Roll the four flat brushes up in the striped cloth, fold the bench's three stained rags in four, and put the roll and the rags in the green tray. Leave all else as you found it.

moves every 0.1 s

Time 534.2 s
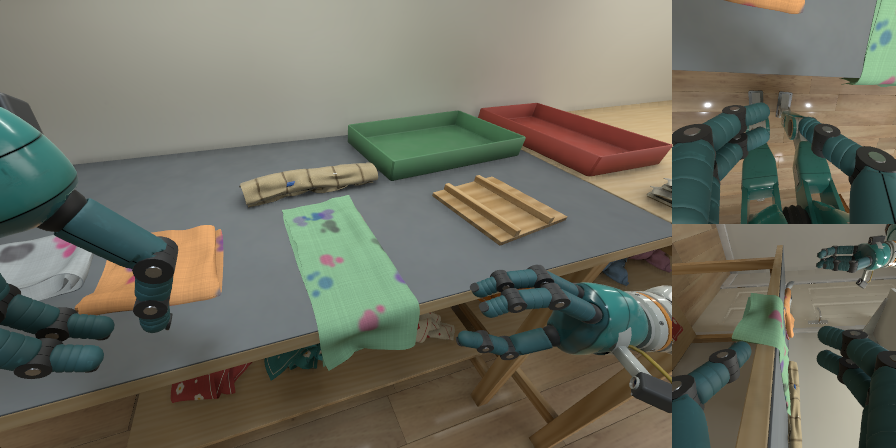C538 R539566293400503503497400500056t500463646i512536646m488536647e626502261 L463541276517599504594483530024t500521645i512480647m488480646e388456249 E485538

hold
hold
R498502501504500501500
R497505502508500502500
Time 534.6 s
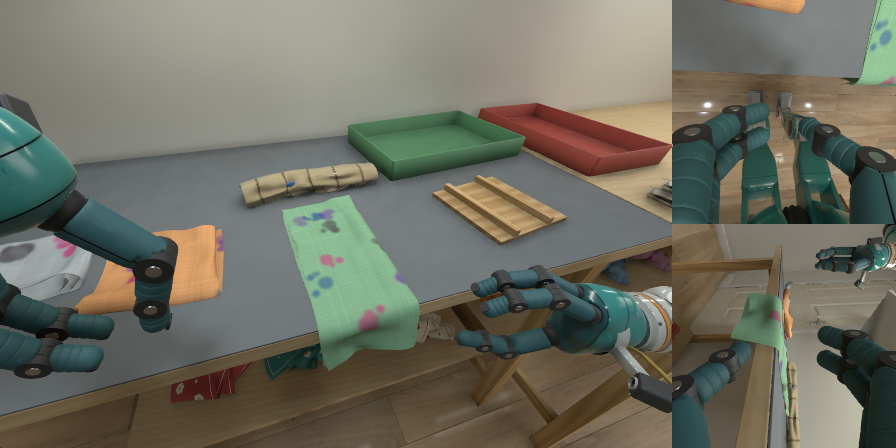C538 R539566293400502503498400498056t500463646i512536646m488536647e625503260 L463541276517599504594483530024t500521645i512480647m488480646e388456249 E485538

R496506502510500503500
R496505502510500503500
R496505502510500503500
R497505502510500503500
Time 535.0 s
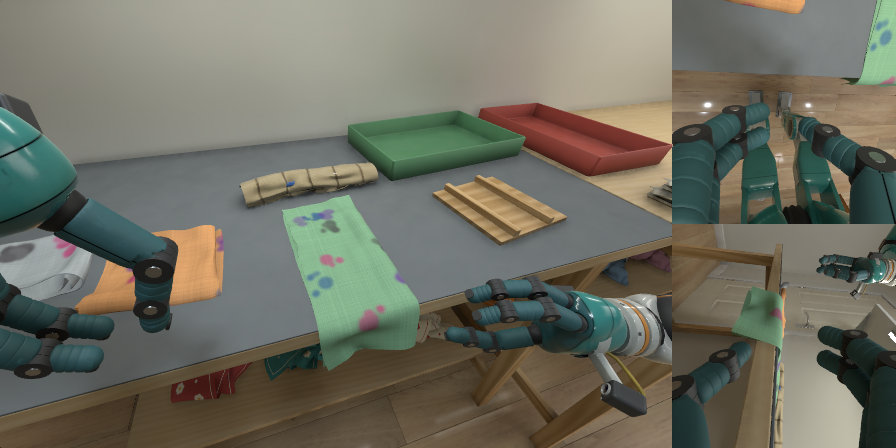C538 R537569294400497503502402483056t500463646i512536646m488536647e622509260 L463541276517599504594483530024t500521645i512480647m488480646e388456249 E485538

R496506502510500502500
R496505502509501502500
R494503503508500502500
R492502504506500502500
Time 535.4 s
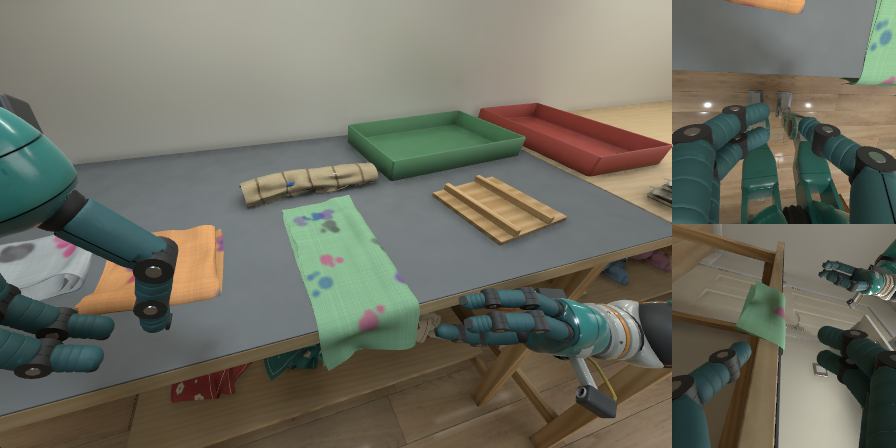C538 R535571295400494502505405469056t500463646i512536646m488536647e619513260 L463541276517599504594483530024t500521645i512480647m488480646e388456249 E485538

R491501505505500502500
R491501505505500501500
R491500505505500501500
R491501504505500501500
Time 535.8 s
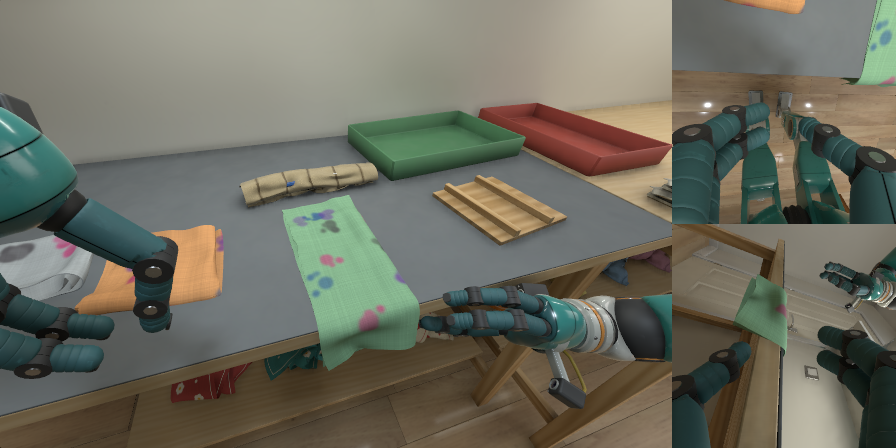C538 R531571297400491501507408462056t500463646i512536646m488536647e616516261 L463541276517599504594483530024t500521645i512480647m488480646e388456249 E485538

R486500500503500501500
R481499496
R478500494
R479500494
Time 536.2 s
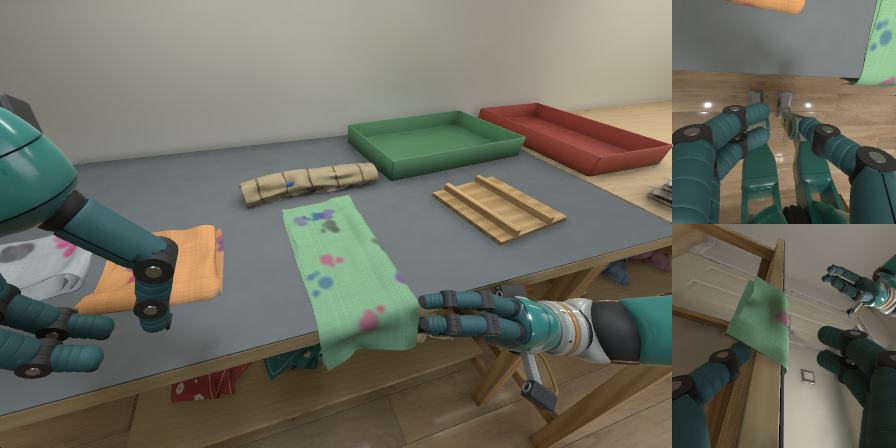C538 R523571296400490501508409459056t500463646i512536646m488536647e613518261 L463541276517599504594483530024t500521645i512480647m488480646e388456249 E485538

R479500495
R479500495
R479500494
R481500493t500501500
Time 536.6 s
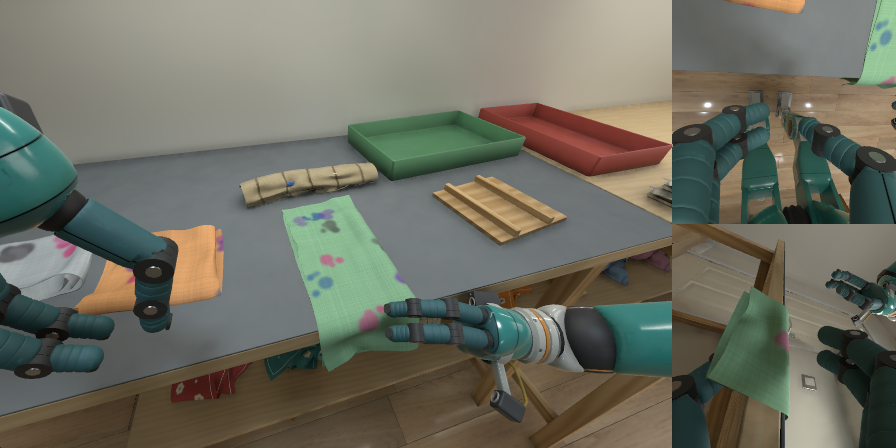C538 R514571294400490501508409459056t500463646i512536646m488536647e610521261 L463541276517599504594483530024t500521645i512480647m488480646e388456249 E485538

R489499491502500500500i500499501m500499500
R498498490503500501500
R503498489503500501500i500499500
R503497488503500501500e507497496
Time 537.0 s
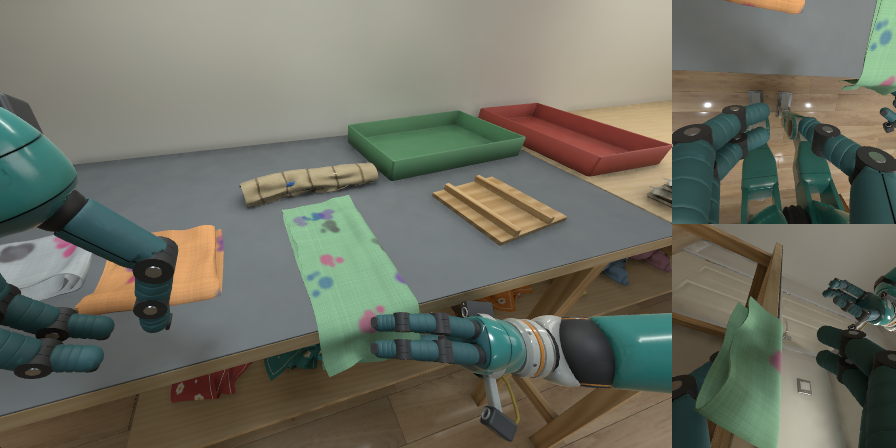C538 R512570290401489501509411456055t500464646i512535647m488536647e611522259 L463541276517599504594483530024t500521645i512480647m488480646e388456249 E485538

R503497491500500500500t500505499i500496499m500497499
R501495493497500499500t500503500i500497500m500497500
R501494494496500499500t500505499i500497500m500496500
R502495494495500499500t500510498i500492499m500492499
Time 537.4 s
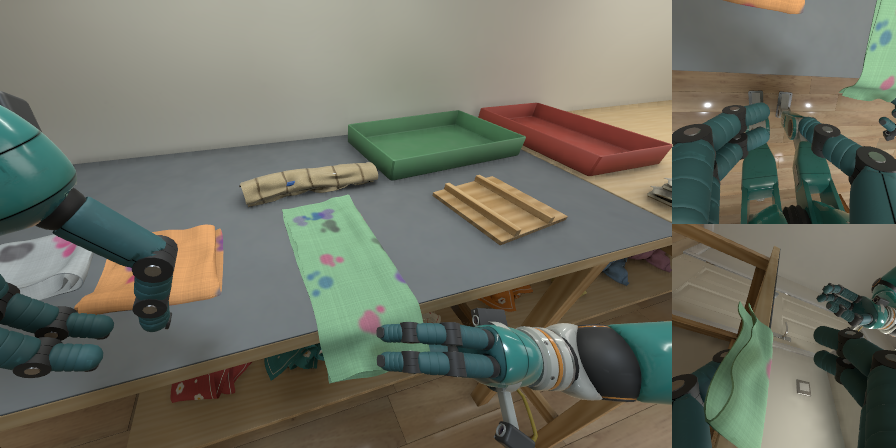C538 R512568286400490501508409458049t500467645i512532646m488533646e614520258 L463541276517598504594483530024t500521645i512480647m488480646e388455249 E485538

R501496496494500499500t500502500i500499500m500499500
R500496499494500498500t500507499i500494499m500495499
R500496500494500498500t500498501i500499501m500499501
R500497501495500498500t500504500i500497500m500497500
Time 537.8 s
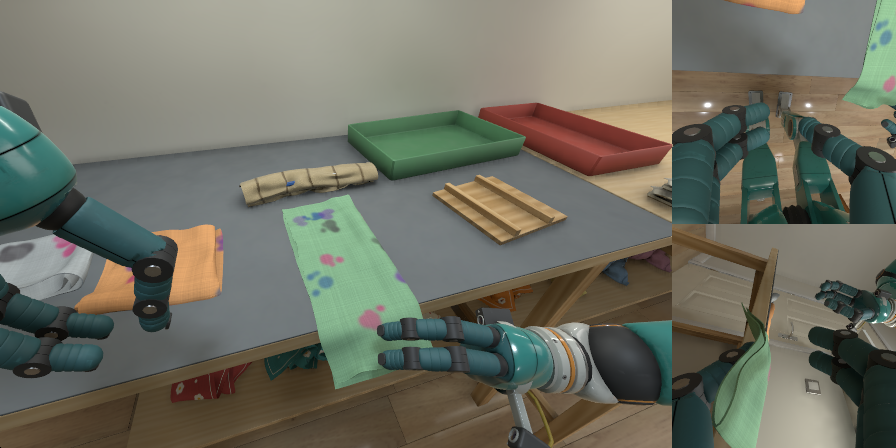C538 R513566285400493502506406467038t500473644i512527646m488528646e617517258 L463541276517599504594483530024t500521645i512480647m488480646e388455249 E485538

R500497501495500498500t500500501i500499501m500498501
R500496500494500499500t500505499i500496499m500497499
Rt500512497i500490498m500491498
Rt500499500i500499500m500499500
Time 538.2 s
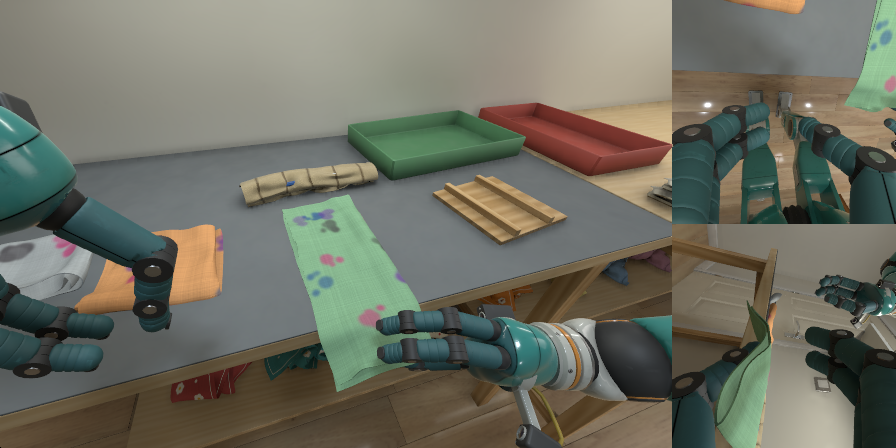C538 R513565285400495503504404474030t500477644i512524646m488525646e618515259 L463541276517599504594483530024t500521645i512480647m488480646e388456249 E485538

Ri500502501m500501501
Rt500492502
hold
hold
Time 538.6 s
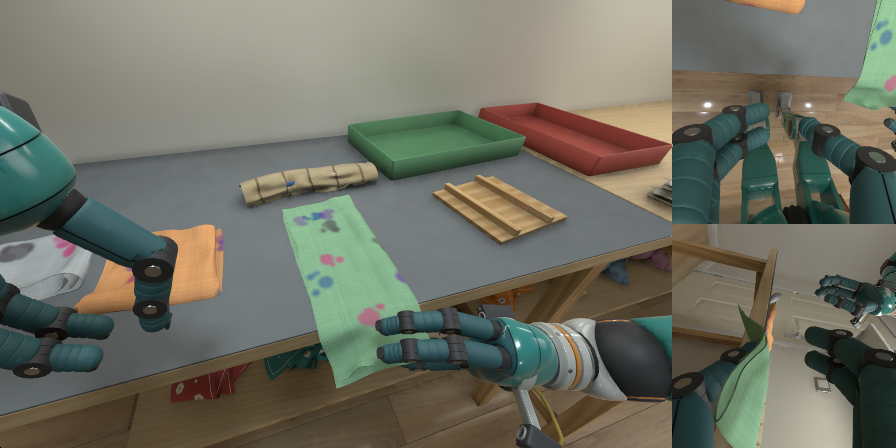C538 R513565285400495503504404473035t500473645i512525647m488525646e618515259 L463541276517599504594483530024t500521645i512480647m488480646e388456249 E485538

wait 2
R500500501499500499500t500502500i500498500m500498500
R500501501498500499500t500504499i500497499m500497499
R500501501497500499500t500503500i500497500m500497500
R500501501497500499500t500503500
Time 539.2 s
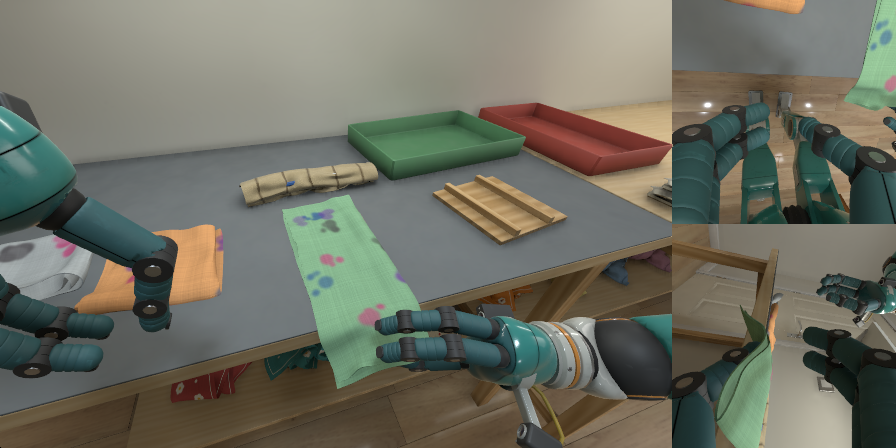C538 R513565286400496503503403476031t500476645i512523646m488523646e618515259 L463541276517599504594483530024t500521645i512480647m488480646e388456249 E485538

R500501501498500499500t500508498i500493499m500493499
R500501501498500499500t500504500i500496500m500496500
R500501501497500500500t500503500i500496500m500496500
R500501501497500500500t500502502i500497501m500497501
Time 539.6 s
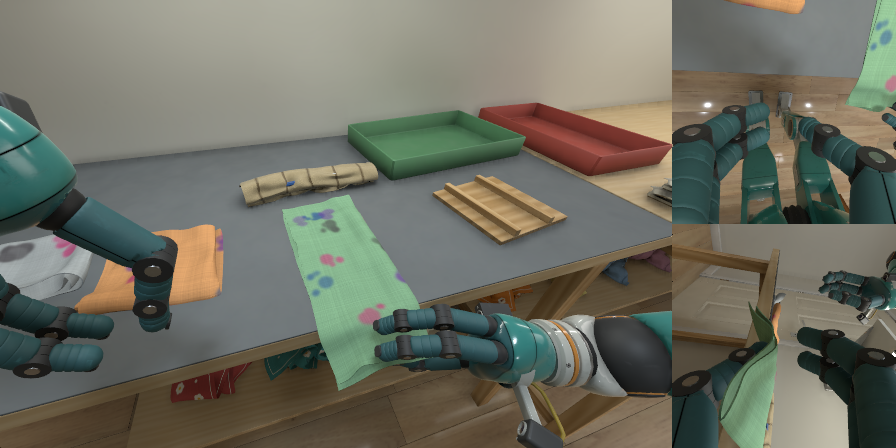C538 R513566286400497503502402480021t500481645i512519646m488519646e618515260 L463541276517599504594483530024t500521645i512480647m488480646e388456249 E485538

R500501500498500499500t500503501i500496501m500496501
R500501501498500499500t500504500i500496500m500496500
R500501501497500499500t500505500i500495500m500495500
R499501501497500499500t500505500i500494500m500494500
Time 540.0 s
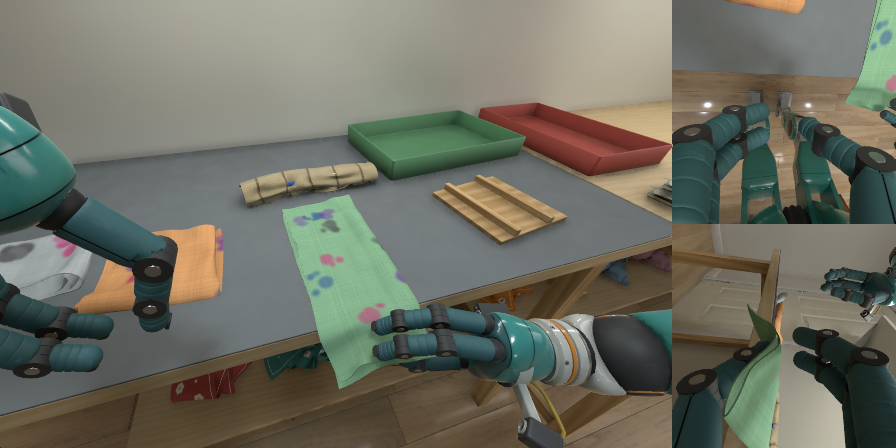C538 R513566287400498503501401484014t500484645i512515647m488515647e618514260 L463541276517599504594483530024t500521645i512480647m488480646e388456249 E485538

R499501501498500499500t500505500
R500501500498500500500t500505500i500494500m500495500
Rt500505500i500494500m500494500
R500500500t500505500i500494500m500494500
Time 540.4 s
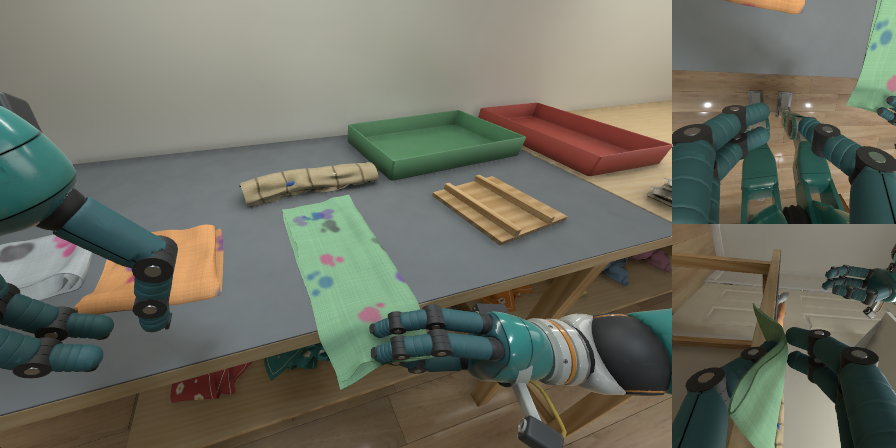C538 R513567287400499503501401486002t500490645i512509647m488509647e618514261 L463541276517599504594483530024t500521645i512480647m488480646e388456249 E485538

Rt500505500i500494500m500494500
Rt500505500i500493500m500494500
Rt500507499i500493499m500493499
Rt500510495i500491496m500491496
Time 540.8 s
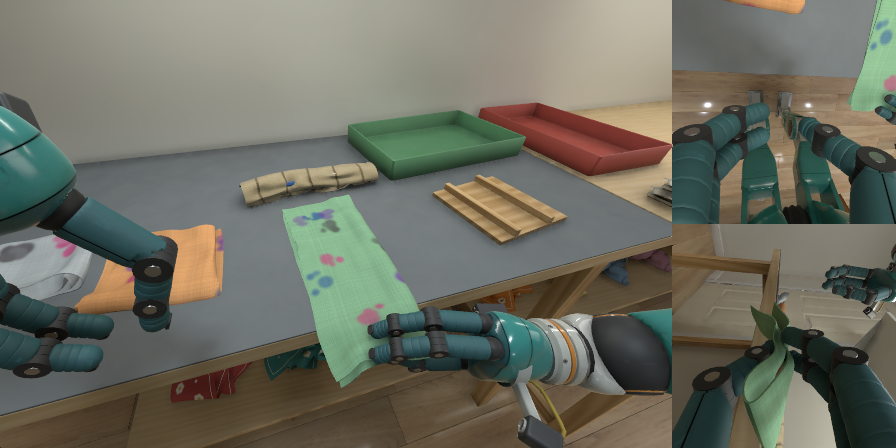C538 R512567287400499503501401486000t500491647i512506649m488506649e618514261 L463541276517599504594483530024t500521645i512480647m488480646e388456249 E485538

Rt500520490i500484492m500484492
Rt500526485i500478488m500479489
Ri500479489
hold
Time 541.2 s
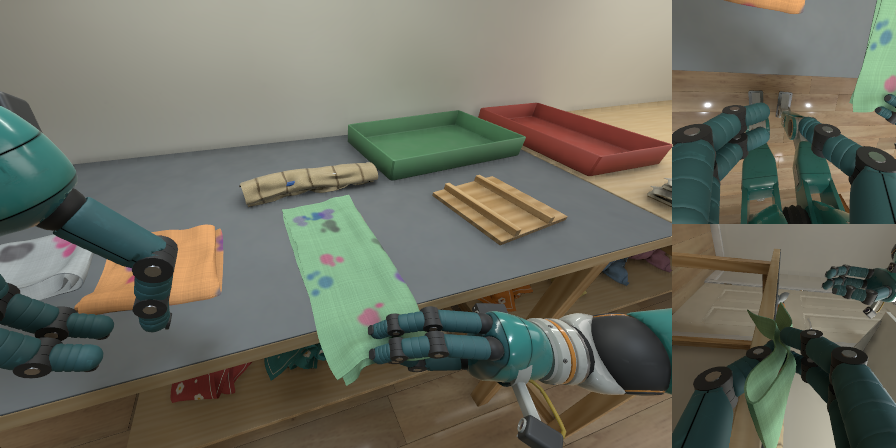C538 R512567287400499503501401486000t500493646i512505648m488505648e618514261 L463541276517599504594483530024t500521645i512480647m488480646e388456249 E485538

hold
R500494501493500497500
R499487502486500495500
R499484503483500495500
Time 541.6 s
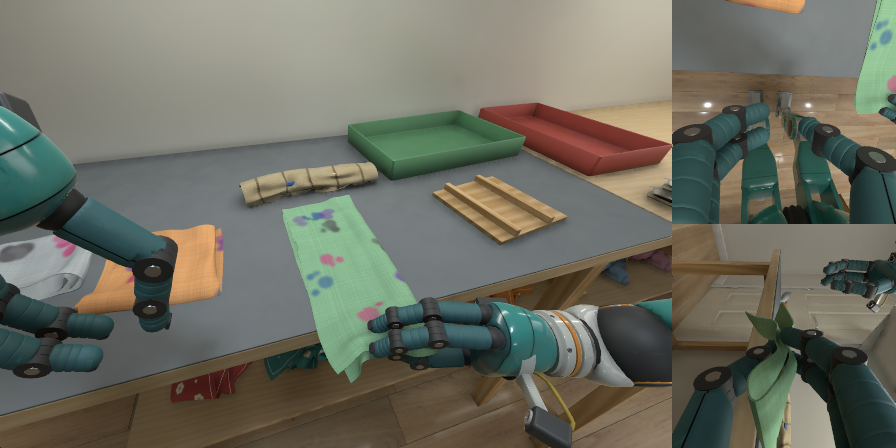C538 R512564287400503503497400497000t500493646i512505648m488505648e619510262 L463541276517599504594483530024t500521645i512480647m488480646e388456249 E485538

R499485503483500495500
R499485503484500495500
R499484504484499495500
R498484506483500494500
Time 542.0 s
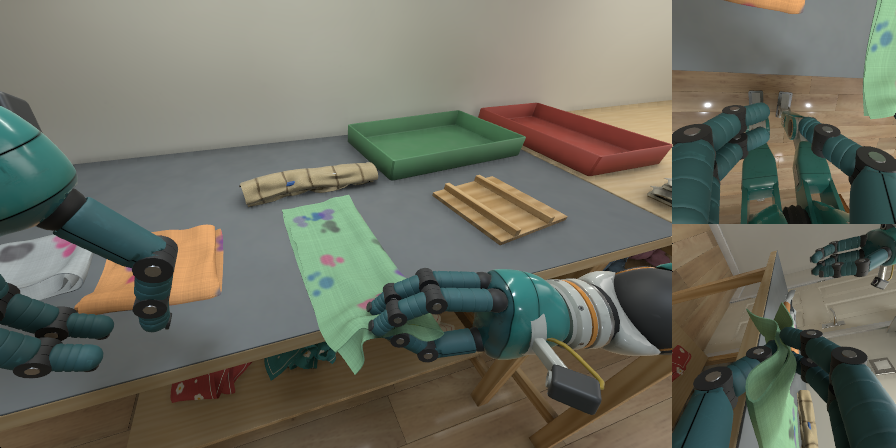C538 R512557289401511501490403522000t500493646i512505648m488504648e622501268 L463541276517599504594483530024t500521645i512480647m488480646e388456249 E485538

R497484507483500494500
R497484508484500495500
R497483509484500495500
R498483509483500494500
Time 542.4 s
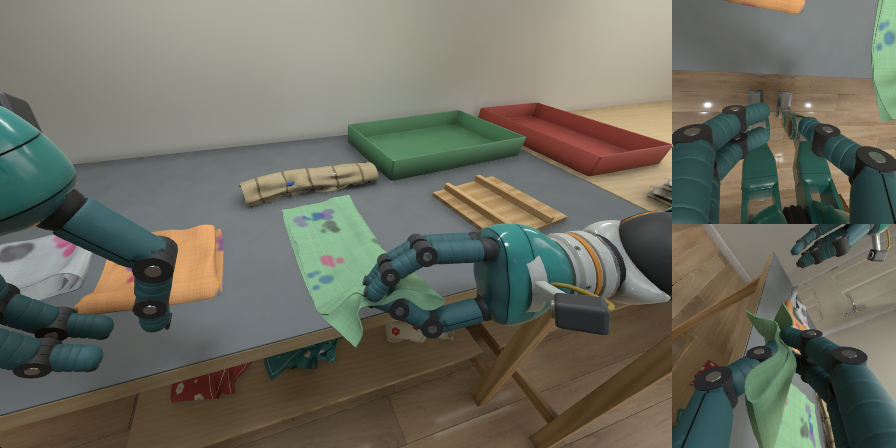C538 R511550292402519498482413545000t500493646i512505648m488504648e622491274 L463541276517599504594483530024t500521645i512480647m488480646e388456249 E485538

R497484509483500494500
R497487511485500495500
R496490512486501495500
R496491512486501495500
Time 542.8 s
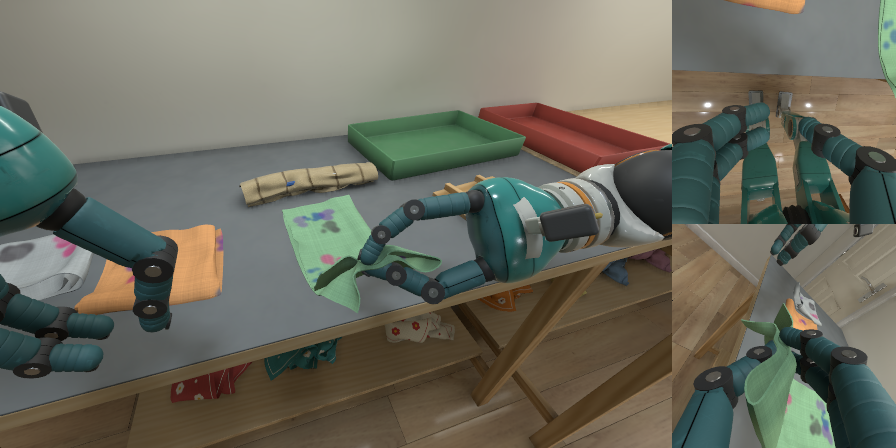C538 R509545297404526494477427565000t500493646i512504648m488504648e619480281 L463541276517599504594483530024t500521645i512480647m488480646e388456249 E485538

R496491511486501496500
R497492512486501496500
R496492512486501495500
R496491512487500495500
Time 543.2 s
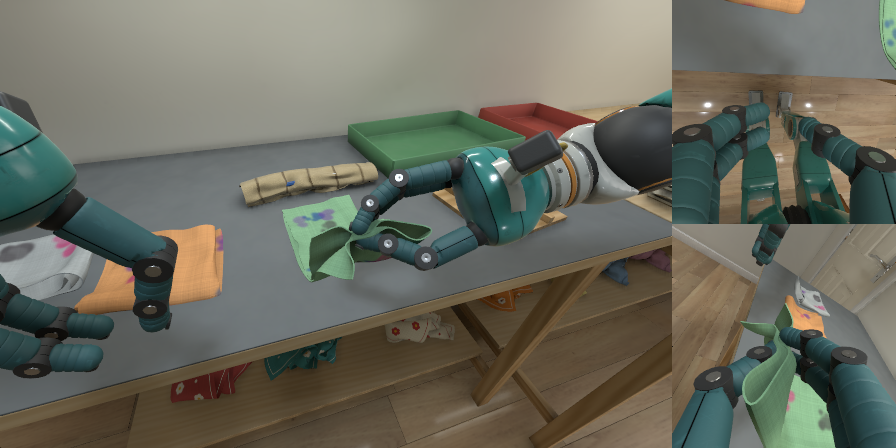C538 R508541302405530490474445579000t500493646i512504648m488504648e614473286 L463541276517599504594483530024t500521645i512480647m488480646e388456249 E485538

R496491512487500495500
R496494513486501495500
R496497514485502495500
R496498515485502495500
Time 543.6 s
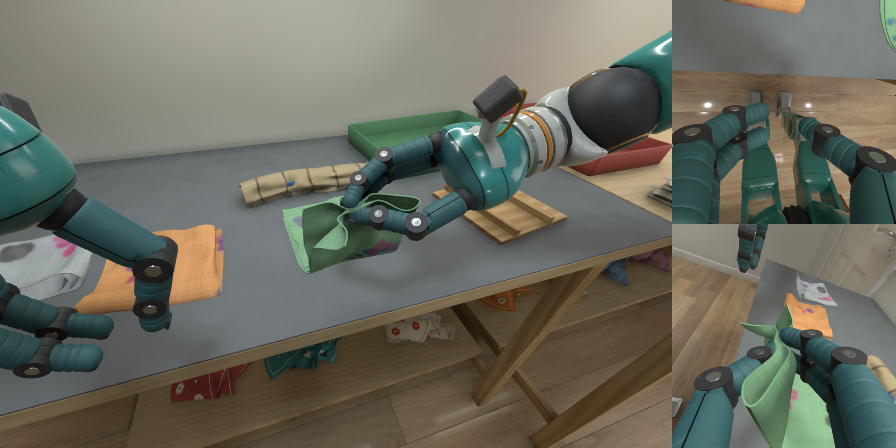C538 R506538308407534484472465589000t500493646i512504648m488504648e608466291 L463541276517599504594483530024t500521645i512480647m488480646e388456249 E485538

R495497514486502496500e481489512
R495497514486502496500
R495497515486502495500
R496498515485502495500
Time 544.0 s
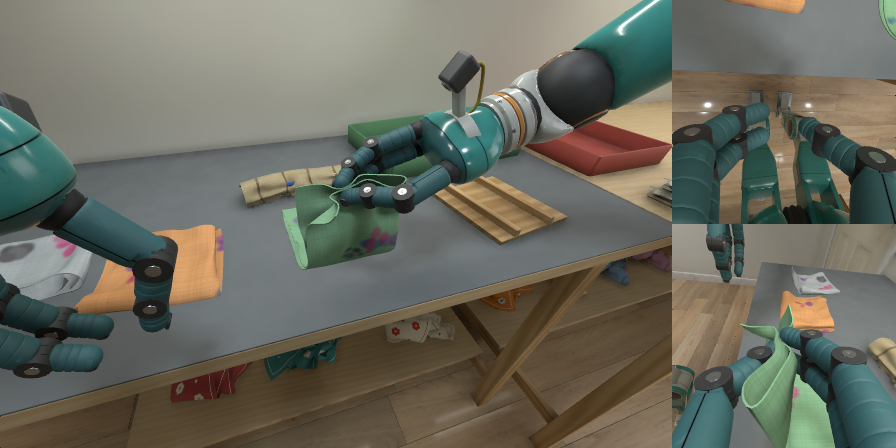C538 R504537314409536479473487595000t500493646i512504648m488504648e600462296 L463541276517599504594483530024t500521645i512480647m488480646e388456249 E485538

R496499515485502495500
R495501515486502496500t500523487
R494503516486502496500
R495505517486503496500
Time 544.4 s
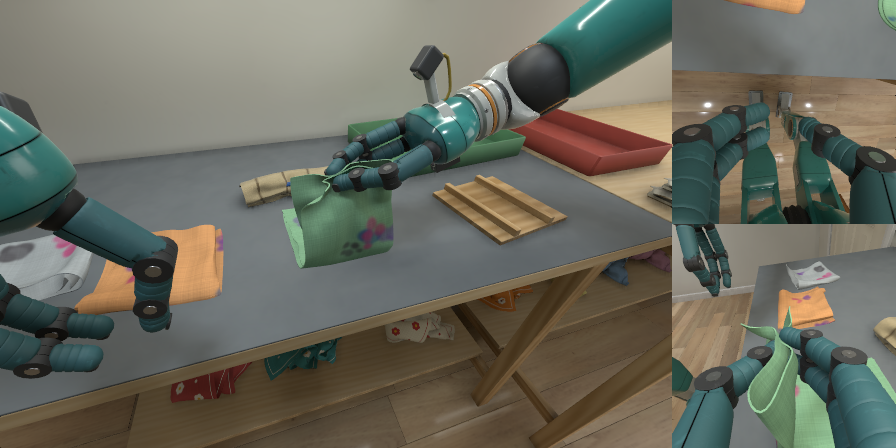C538 R502537321411537474476510596000t500494646i512504648m488504647e591462300 L463541276517599504594483530024t500521645i512480647m488480646e388456249 E485538

R495505518486503496500
R495506517486503496500
R495506516487503496500
R496507514489503497500
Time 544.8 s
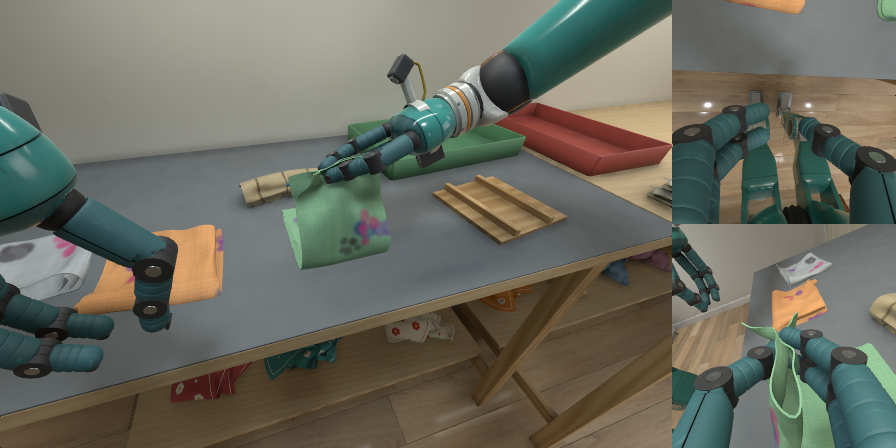C538 R500540328412536470481531593000t500494646i512504648m488504647e583465303 L463541276517599504594483530024t500521645i512480647m488480646e388456249 E485538

R496508513491503498500
R496509512492503498500
R497509511492503498500
R497508510492503498500
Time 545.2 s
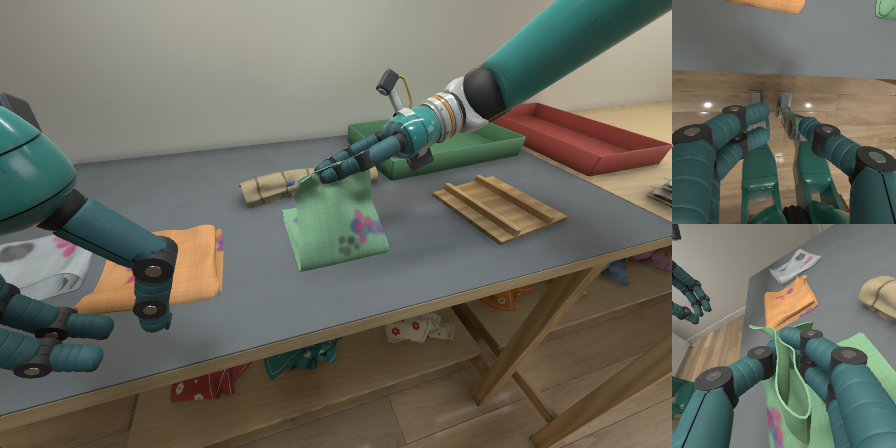C538 R498543333411534469486544589000t500494646i512505648m488503647e576471304 L463541276517599504594483530024t500521645i512480647m488480646e388456249 E485538

R496508510493503498500
R497509509495503499500
R498509507
R498509505499502500500
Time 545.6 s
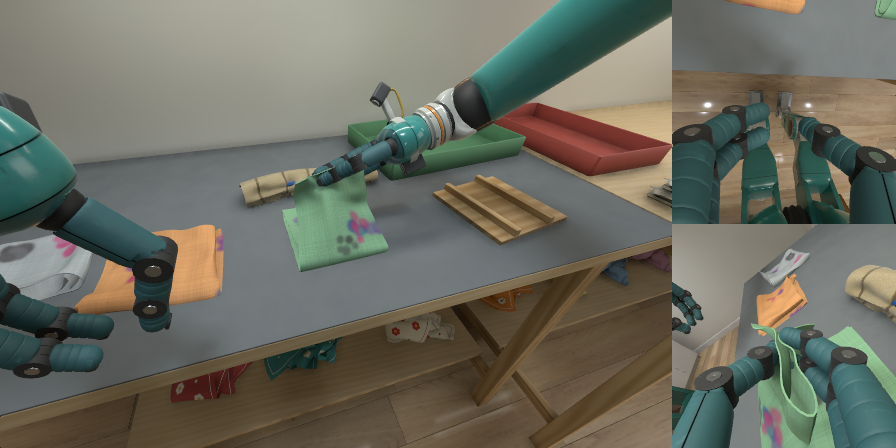C538 R497547337411533469490551585000t500494646i512504648m488503647e572477304 L463541276517599504594483530024t500521645i512480647m488480646e388456249 E485538

R498508506499502500500
R498508506499502500500
R498508506499502500500
R498505503
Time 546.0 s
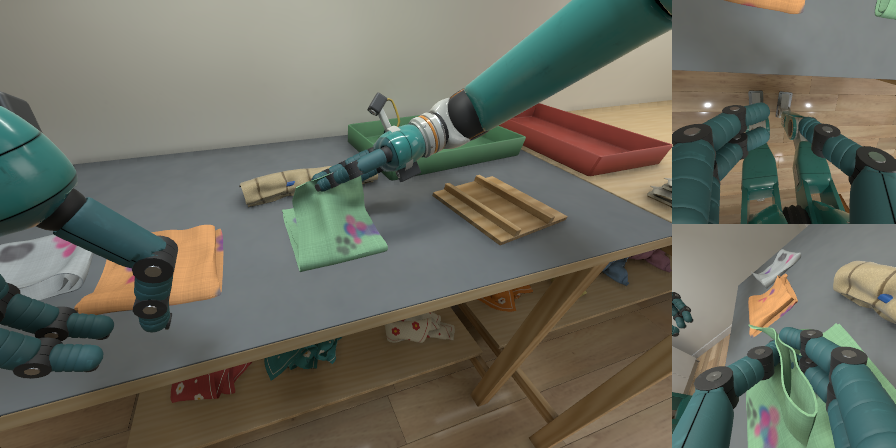C538 R496551340410533471492552585000t500494646i512504648m488503647e569482303 L463541276517599504594483530024t500521645i512480647m488480646e388456249 E485538

hold
hold
hold
R500503502501501499500
R499505503501501498500
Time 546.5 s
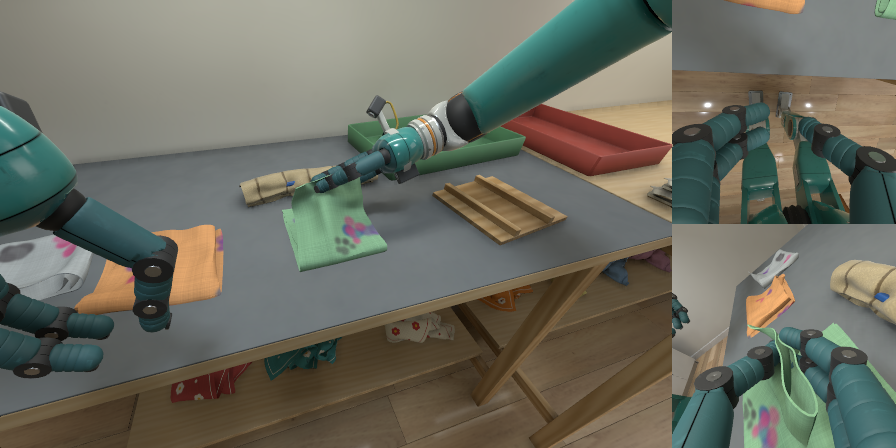C538 R496551340410534472493552585000t500494646i512504648m488503647e569483303 L463541276517599504594483530024t500521645i512480647m488480646e388456249 E485538

R499506503500501497500e492501500
R499506503e491500500
R498506503501500498500e493501500
R499508502501501497500e495502500
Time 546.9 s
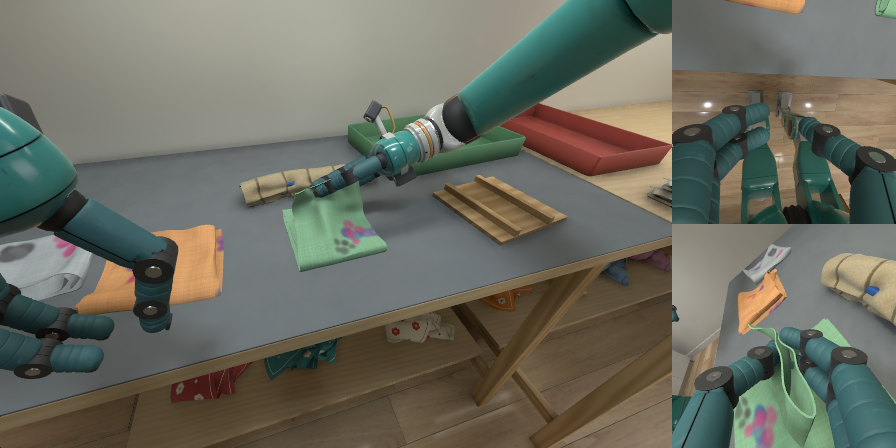C538 R495554341411537473496552585000t500494646i512504648m488503647e566484303 L463541276517599504594483530024t500521645i512480647m488480646e388456249 E485538

Re497499500
hold
hold
hold
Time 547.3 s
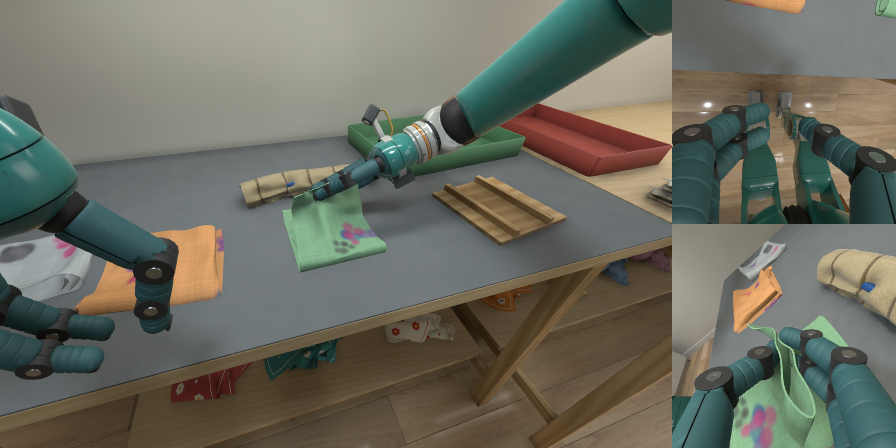C538 R495556342411538474497551586000t500494646i512504648m488503647e565484303 L463541276517599504594483530024t500521645i512480647m488480646e388456249 E485538

hold
R499500501501500499500t500521488i500482490m500484491
R498500501502501498500t500512494i500490495m500491495
R497500502502502498500t500496499i500505498m500507499
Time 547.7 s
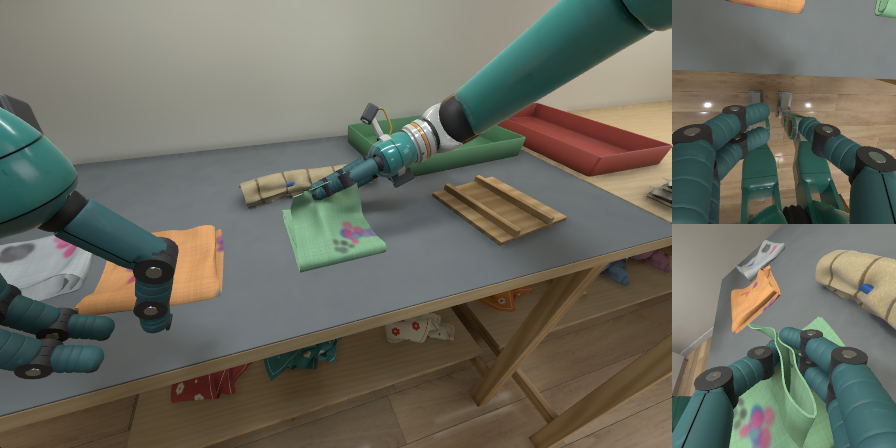C538 R495556342412540475498550586000t500494646i512505648m488504647e565482303 L463541276517599504594483530024t500521645i512480647m488480646e388456249 E485538

R498500502502502498500t500498500i500502499m500503500
R497500502502501497500t500489500i500511499m500512499
R497500502503501497500t500494500i500506499m500506499
R497500502503502498500t500488500i500512500m500511500
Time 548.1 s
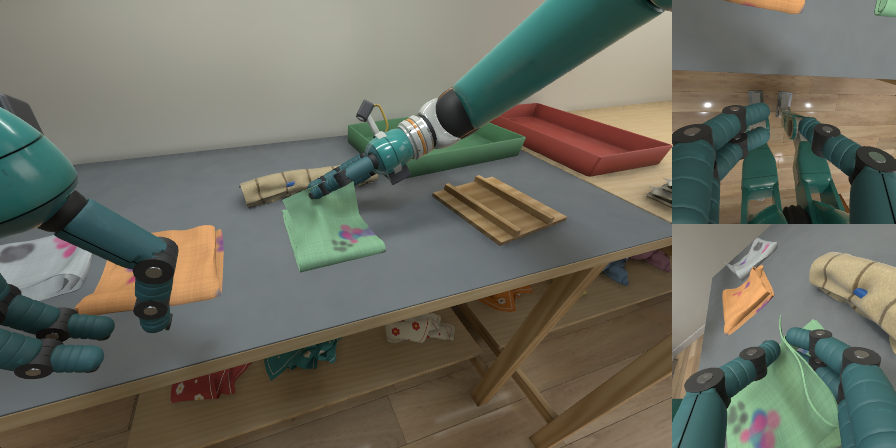C538 R494556343413544479502547588009t500486646i512512646m488512646e565479304 L463541276517599504594483530024t500521645i512480647m488480646e388456249 E485538

R498500502502502498500t500491500i500509500m500509500
R497499504502502497500t500493500
R496498505503503496500
R495497506504504496500
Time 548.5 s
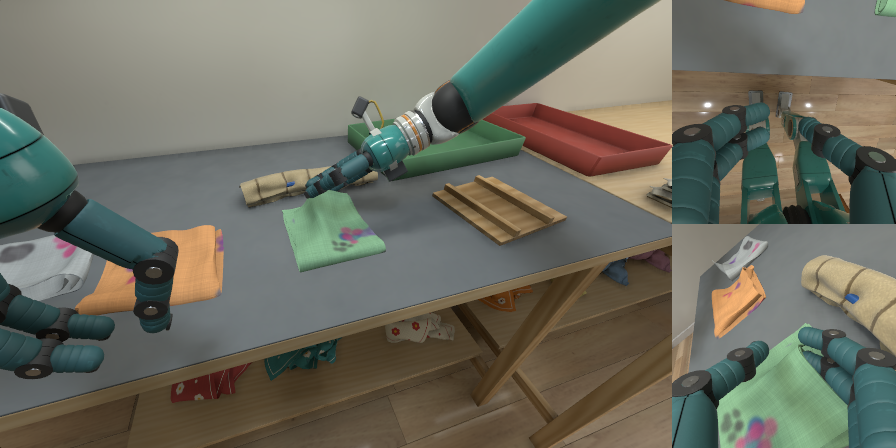C538 R492555345414548484508543590025t500478646i512520646m488520646e566476305 L463541276517599504594483530024t500521645i512480647m488480646e388456249 E485538

R495497506504503497500
R494497506504503497500
R494498506504504497500
R495497506503504497500
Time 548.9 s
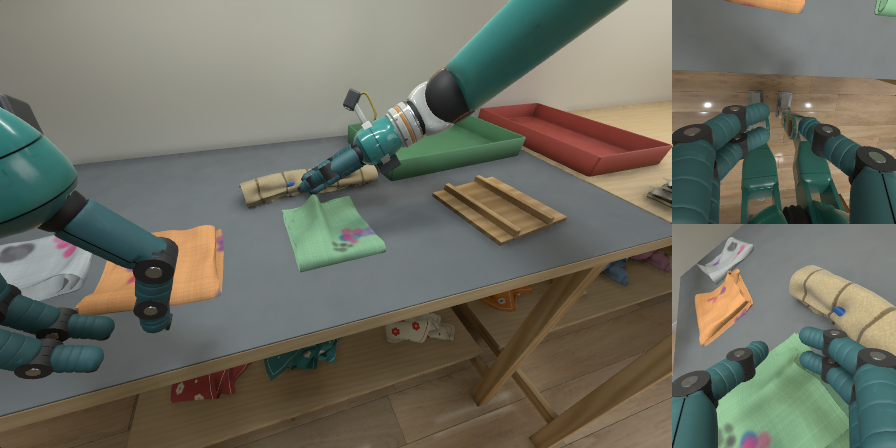C538 R490554348416553492514537592026t500478645i512521646m488521646e565471305 L463541276517599504594483530024t500521645i512480647m488480646e388456249 E485538

R495497506503503497500
R495497506504503496500
R496497506504503496500
R501491505505502496500
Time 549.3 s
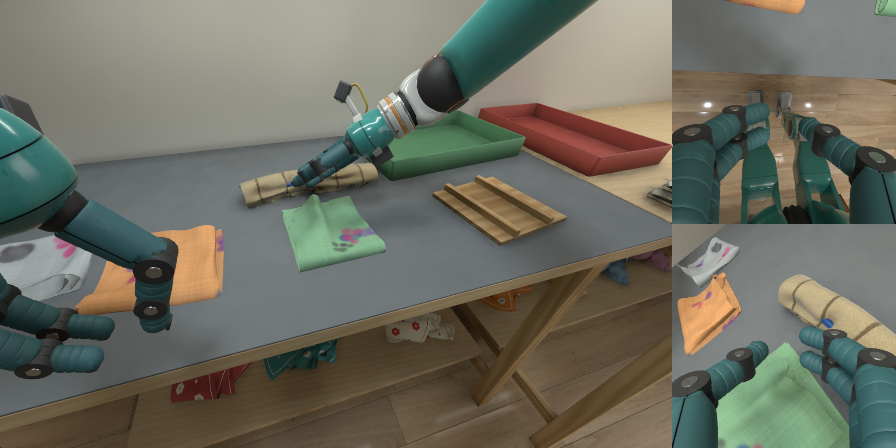C538 R488553351418558498521532593026t500478645i512521646m488521646e564467305 L463541276517599504594483530024t500521645i512480647m488480646e388456249 E485538

R507486503507499495500
R510482503508498494500
R510483502507498494500
R509483502507498494500
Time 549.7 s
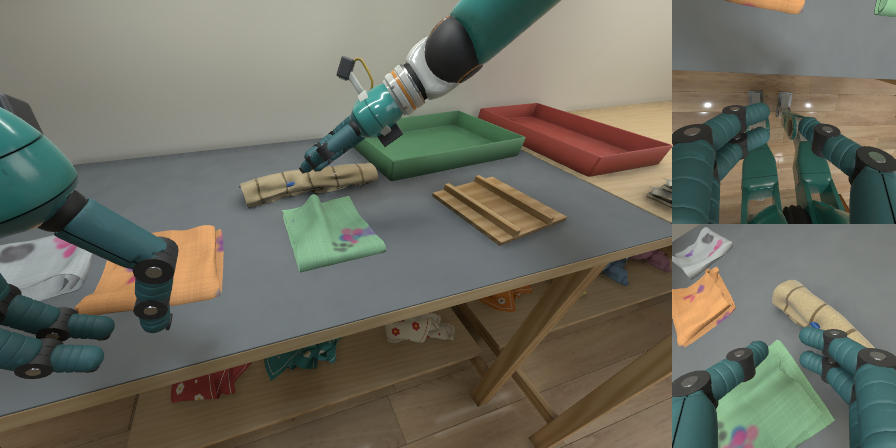C538 R492546352423564504521520596026t500478645i512521646m488521646e567457305 L463541276517599504594483530024t500521645i512480647m488480646e388456249 E485538

R509484502507498495500
R506490501504499497500
hold
hold
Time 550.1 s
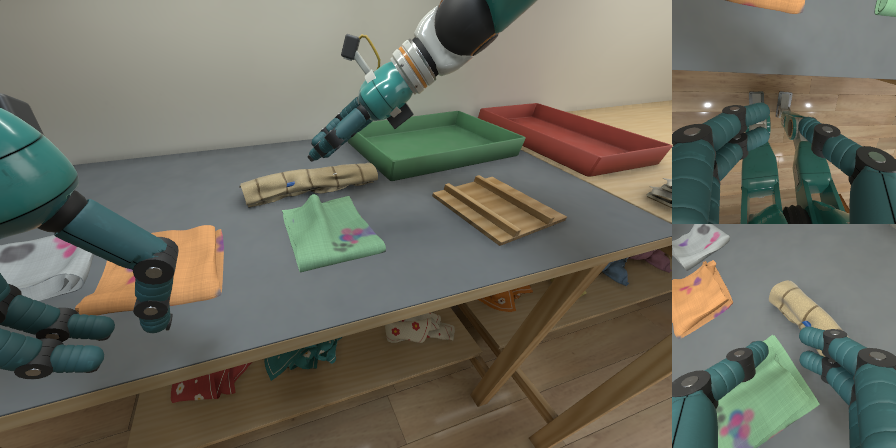C538 R494542353427568507521512597026t500478645i512521646m488521646e569451304 L463541276517599504594483530024t500521645i512480647m488480646e388456249 E485538

hold
hold
B501498500
B502494500
B503490500
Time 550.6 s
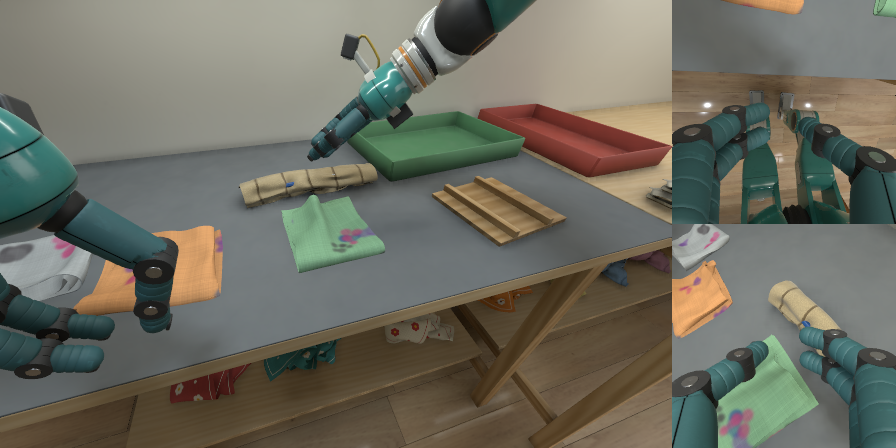C538 R494542353427568507520512597026t500478645i512521646m488521646e569451304 L464541276517598505594483530024t500521645i512480647m488480646e389456249 E485538

B505485500
B506481500
B507477500
B509474500
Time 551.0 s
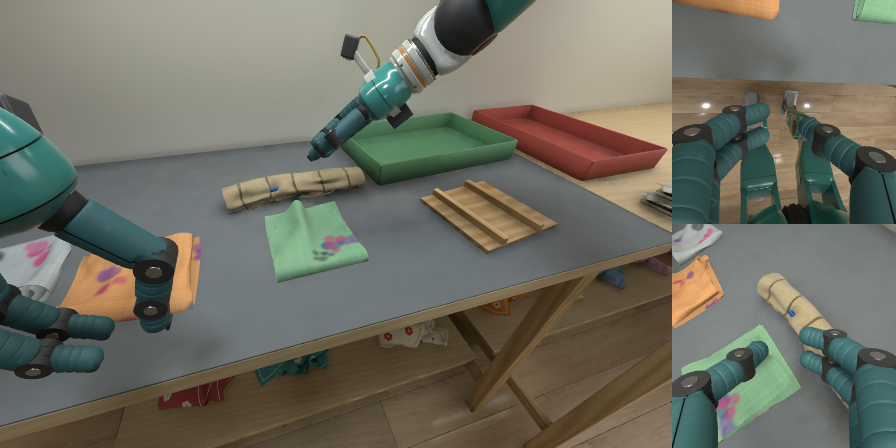C538 R494542353427568507520512597026t500478645i512521646m488521646e569451304 L464541276517598504594483530024t500521645i512480647m488480646e388456249 E485538

B510471500
B510468500
B511466500
B511464500
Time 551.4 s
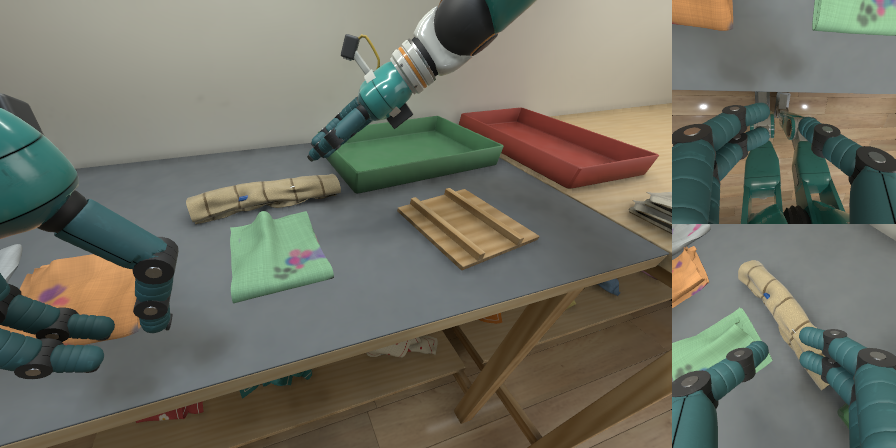C538 R494542353427568507520513597026t500478645i512521646m488521646e569451304 L463541276517598504594483530024t500521645i512480647m488480646e388456249 E485538

B511463500
B512463500
B512463500
B512463501
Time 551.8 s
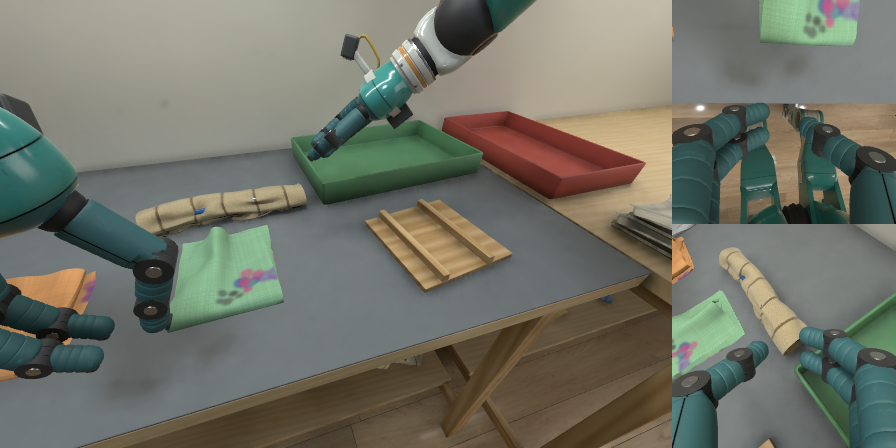C538 R494542353427568507520513597026t500478645i512521646m488521646e569451304 L463541276517599504594483530024t500521645i512480647m488480646e388456249 E485538

B512464501
B511466500
B510467500
B510470500
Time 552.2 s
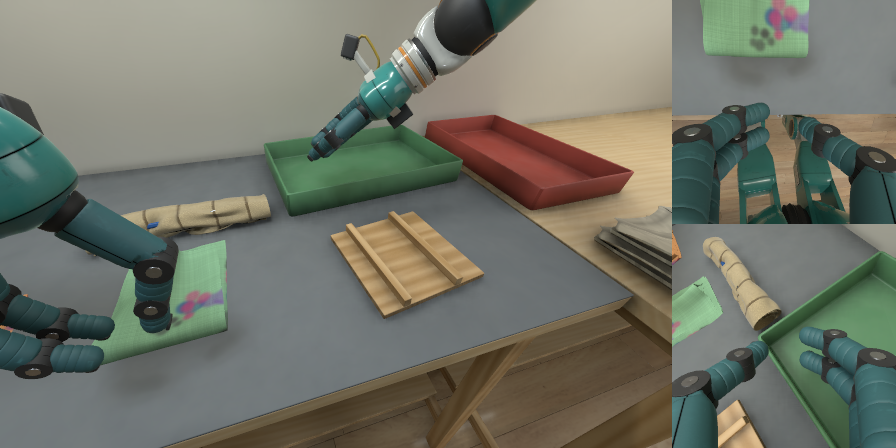C538 R494542353427568507520513597026t500478645i512521646m488521646e569451304 L463541276517599504594483530024t500521645i512480647m488480646e388456249 E485538

B509473500
B508476500
B506479500
B505483500
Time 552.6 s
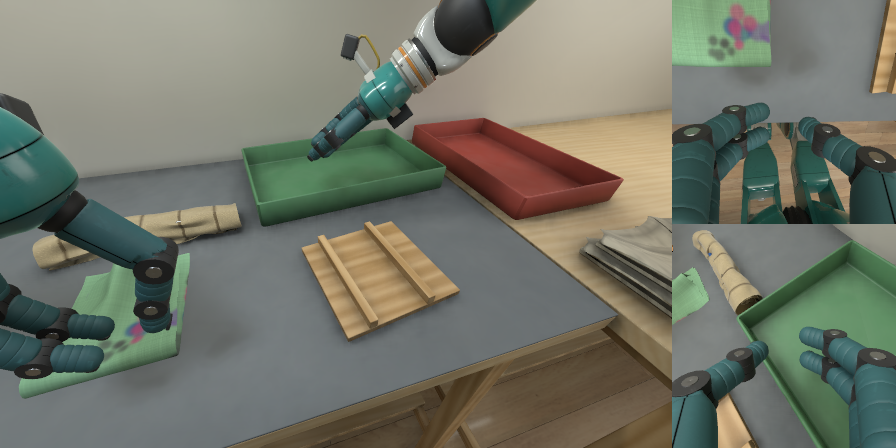C538 R494542353427567507520513597026t500478645i512521646m488521646e569451304 L463541276517599504594483530024t500521645i512480647m488480646e388456249 E485538

B504487500
B503492500
B501496500
hold
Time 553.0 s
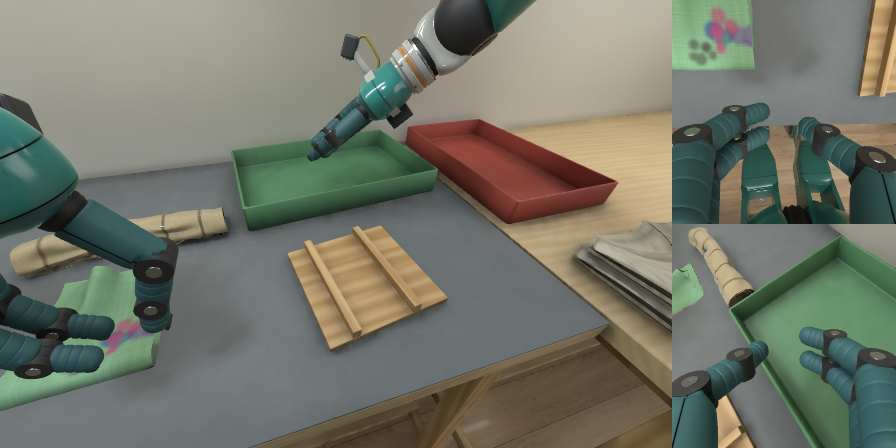C538 R494542353426567507520513597026t500478645i512521646m488521646e569451304 L463541276517599504594483530024t500521645i512480647m488480646e388456249 E485538

hold
hold
hold
L491500507499493500500t500502500i500498500m500498500
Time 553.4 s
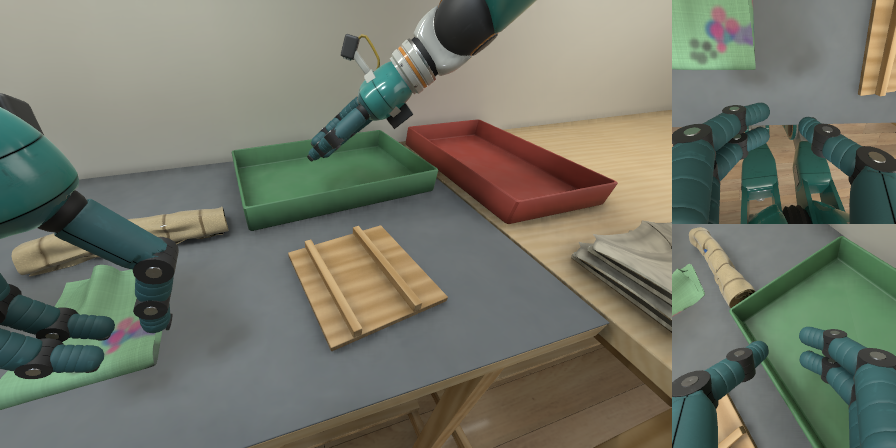C538 R494542353427568507520513597026t500478645i512521646m488521646e569451304 L463541276517599504594483530024t500521645i512480647m488480646e388456249 E485538

L482500512498485501500t500510500i500490500m500490500
L479500514498483501500t500517500i500483500m500483500
L479500515498483501500
L479500515498483501500
